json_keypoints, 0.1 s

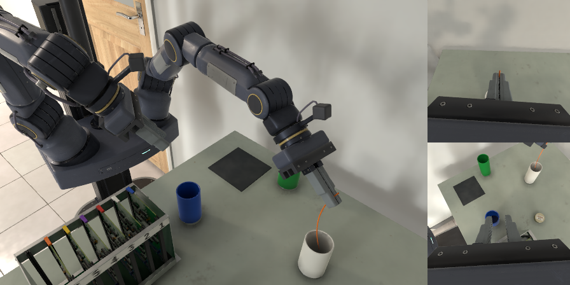R 542 -55 1091, 26 55 -80, 93 -37 4, 24. L 825 131 1028, 83 -5 -56, -3 -100 4, 0. Camera 995 -276 1479, -61 48 -63, 62 78 -1
{"right": {"points": [511.1, -120.5, 1186.7, 521.6, -46.9, 1090.0, 562.3, -63.3, 1091.9]}, "left": {"points": [725.8, 137.0, 1095.8, 824.6, 120.9, 1028.9, 825.2, 141.2, 1028.0]}}

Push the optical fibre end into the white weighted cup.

{"right": {"points": [510.9, -120.6, 1186.8, 521.4, -47.0, 1090.1, 562.2, -63.4, 1092.0]}, "left": {"points": [728.8, 138.1, 1062.7, 827.6, 122.2, 995.7, 828.2, 142.2, 994.8]}}
